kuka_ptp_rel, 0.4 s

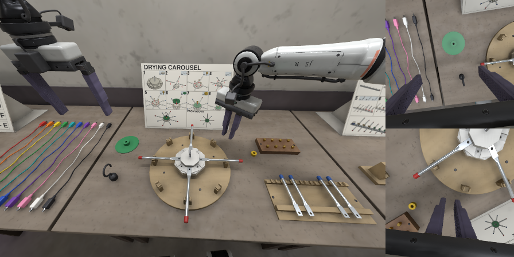R joints 112 34 -111 93 -72 81 100, 493 -171 872, 0 1 -100, 72 69 1, 19. L joints 123 46 -105 83 -69 102 -150, 492 289 1008, 0 0 -100, -11 -99 0, 128. Torso joints 254. Base. Camera 153 -6 1228, 73 -6 -68, -8 -100 0

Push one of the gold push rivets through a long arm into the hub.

R: PTP_REL {A1 0.59, A2 12.28, A3 -0.46, A4 4.75, A5 -3.50, A6 2.51, A7 -19.82}
L: PTP_REL {A1 -0.03, A2 0.00, A3 -0.01, A4 -0.05, A5 -0.01, A6 -0.01, A7 -0.05}
